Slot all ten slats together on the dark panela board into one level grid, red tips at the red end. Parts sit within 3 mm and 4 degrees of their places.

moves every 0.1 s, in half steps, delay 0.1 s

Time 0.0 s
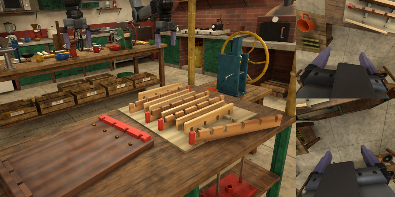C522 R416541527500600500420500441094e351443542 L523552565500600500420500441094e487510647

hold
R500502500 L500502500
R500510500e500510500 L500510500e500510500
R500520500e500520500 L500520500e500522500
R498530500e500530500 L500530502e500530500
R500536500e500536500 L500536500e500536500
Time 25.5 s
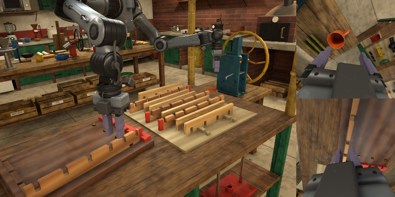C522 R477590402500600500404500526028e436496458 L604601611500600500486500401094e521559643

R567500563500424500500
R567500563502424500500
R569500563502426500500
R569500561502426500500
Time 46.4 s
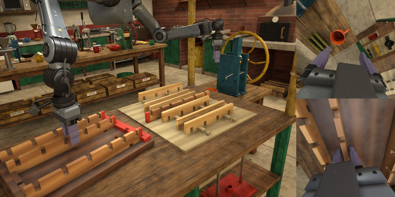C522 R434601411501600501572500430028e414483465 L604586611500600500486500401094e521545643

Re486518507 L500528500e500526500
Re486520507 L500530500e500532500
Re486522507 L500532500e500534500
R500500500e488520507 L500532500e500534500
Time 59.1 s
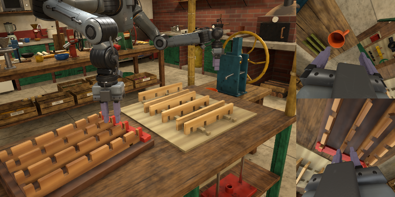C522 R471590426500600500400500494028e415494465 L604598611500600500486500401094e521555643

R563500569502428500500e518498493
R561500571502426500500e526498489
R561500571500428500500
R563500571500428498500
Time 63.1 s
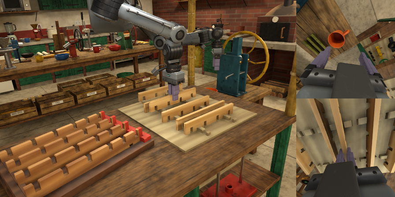C522 R526597490500600500559500419011e467496458 L604598611500600500486500401094e521555643

R500440500
R500452500
R500472500
hold
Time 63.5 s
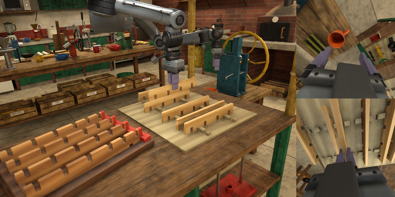C522 R525586490500600500559500419011e465494458 L604598611500600500486500401094e521555643

hold
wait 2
B499499499
B493495489
B482489472
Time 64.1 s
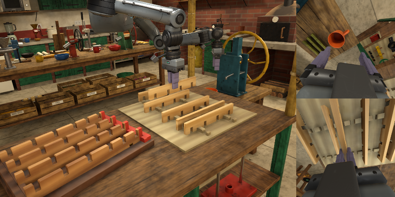C522 R525586490500600500559500419011e462494457 L604598610500600500485500401094e520555642

B472484459
B469483456
B475486464
R506500506500500500500 B488493482
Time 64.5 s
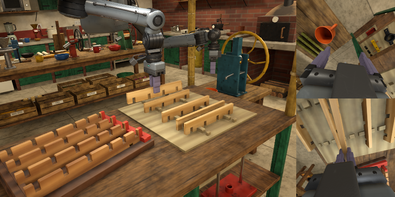C522 R497586476500600500549500413011e430494452 L590599586500600500473500404094e511555628

hold
R512498503
hold
hold
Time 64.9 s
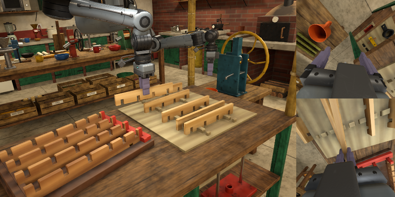C522 R495586476500600500547500412011e430494452 L590598584500600500472500404094e511555628

hold
hold
R489500480500510500500
R472500457500522500500
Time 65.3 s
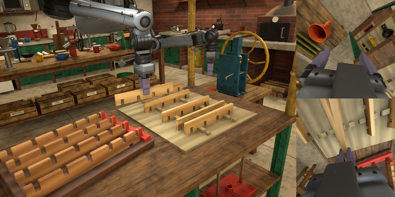C522 R494586475500600500546500411011e428494452 L589598584500600500472500404094e511555628

R459500440500544500500
R455500430500562500500
R453500426500570500500
R453500426500572500500
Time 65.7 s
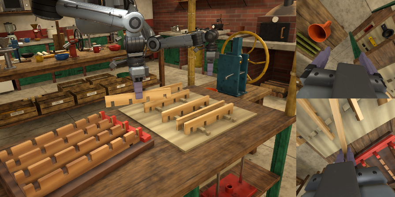C522 R485586461500600500510500401011e415493453 L589598584500600500472500404094e511555628

R453498426498572500500
R453498426498572500500
R453500426500570500500
R455502430500566500500
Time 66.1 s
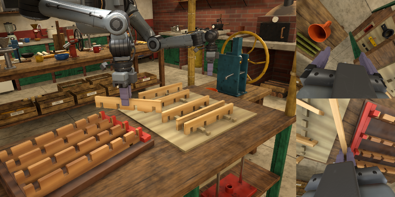C522 R475586445500600500456500410011e406493455 L589598584500600500472500404094e511555628

R463502442500546500500
R474502457500524500500
R487502479500510500500
R498500494
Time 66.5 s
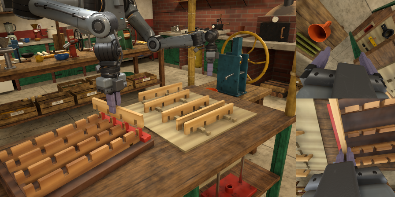C522 R467587433500600500431500428011e403492455 L589598584500600500472500404094e511555628

R500500500498500500500
hold
hold
R500512500502500500500
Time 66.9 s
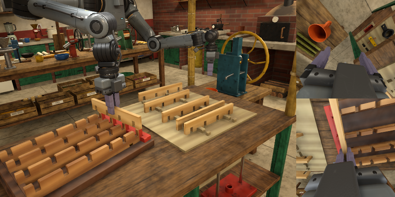C522 R467587433500600499431500428011e403492455 L589598584500600500472500404094e511555628

R500524500
R500530500
R500530500
R500526500
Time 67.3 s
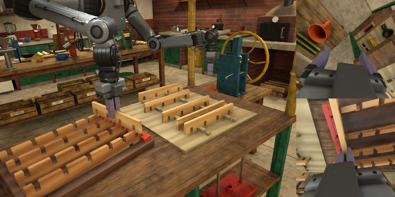C522 R467592433500600500431500428011e405493455 L589598584500600500472500404094e511555628

R500522500
R500522498
R500522500
R500520502
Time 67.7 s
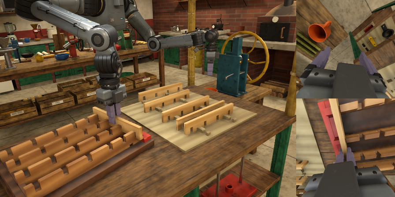C522 R467597433500600500431501428011e406493454 L589598584500600500472500404094e511555628

R500516500
R500514500
R500510500
hold
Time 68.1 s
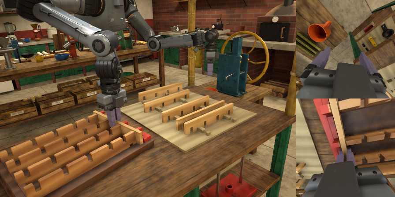C522 R467601433500600500431500428011e407494454 L589598584500600500472500404094e511555628

hold
R500504500500500502517
hold
hold
